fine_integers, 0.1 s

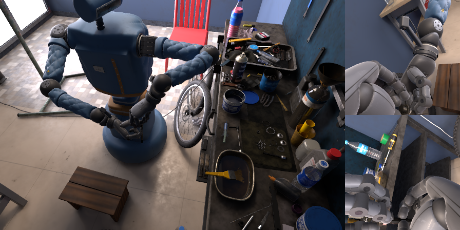R 504 311 85, -42 90 4, 81 40 -44, 0, tips 17 36 107, 24 52 109, 6 45 63, -14 43 56. L 504 307 131, 0 0 -100, -64 77 0, 24, tips 16 -27 123, 25 -67 124, 6 -67 124, -13 -40 66. Camera 1057 563 876, -63 -13 -76, -20 98 0
50404,31096,8511,-11109,-10937,-5383,0,1716,3639,10736,2441,5234,10863,560,4496,6336,-1358,4305,5640,50427,30656,13112,10704,-29514,9,2355,1640,-2656,12326,2532,-6666,12411,560,-6656,12424,-1312,-4038,6645

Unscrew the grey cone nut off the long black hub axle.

50446,31088,8501,-11108,-10945,-5384,0,2344,5140,10143,2341,3334,9058,560,4505,6338,-1349,4314,5643,50462,30624,12964,5280,-30982,-38,2328,1654,-2698,12332,2486,-6676,12408,560,-6663,12421,-1316,-4038,6656
